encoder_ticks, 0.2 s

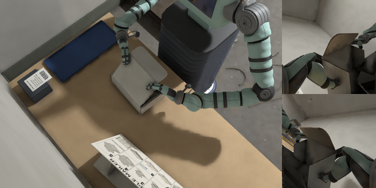R joints -5 11 -8 106 109 -49 -66, 412 -87 937, 49 67 -56, 39 41 83, 42, tips 14 13 104, 18 69 106, 4 66 105. L joints 17 51 -47 102 3 25 32, 422 104 938, 41 -72 -56, -35 45 -82, 44, tips 14 -11 105, 17 -68 105, 4 -68 105. Torso joints 327. Base. Camera 853 487 2194, -28 -29 -92, -74 67 1
1997,2176,1954,3253,3293,1495,1293,42,14,13,104,18,69,106,4,66,105,2247,2626,1508,3207,2081,2337,2413,44,14,-11,105,17,-68,105,4,-68,105,327,0,0,2048

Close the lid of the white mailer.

1986,2172,1955,3221,3380,1468,1137,20,13,21,103,18,62,105,4,64,104,2216,2597,1524,3177,2026,2397,2328,43,14,-12,105,17,-67,105,4,-68,105,327,0,0,2048
